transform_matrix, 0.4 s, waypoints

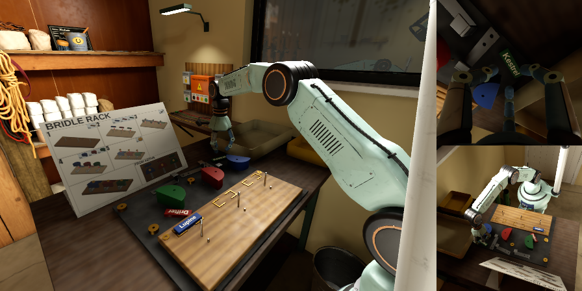R 618 -55 76, 0 0 -100, 44 -90 0, 45, tips 0 -30 147, 26 15 147, -26 15 146. Base. Camera -48 410 446, 75 -52 -41, -56 -83 0
matrix: 0.896 0.445 0.000 0.618 0.445 -0.896 0.001 -0.055 0.001 -0.001 -1.000 0.076; gripper: 0.045; thumb: 0.000 -0.030 0.147; index: 0.026 0.015 0.147; middle: -0.026 0.015 0.146
base: 0.000 0.000 0.000

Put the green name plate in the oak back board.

matrix: 0.899 0.438 0.002 0.616 0.438 -0.899 0.001 -0.057 0.002 0.000 -1.000 0.024; gripper: 0.044
